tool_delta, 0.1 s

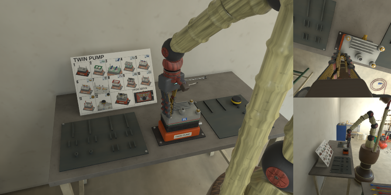R 96 610 747, 0 100 0, 83 0 56, 12. Base. Camera 1582, 0 59 81, 100 0 0

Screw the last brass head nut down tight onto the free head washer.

R498503501500500559495 B500500500
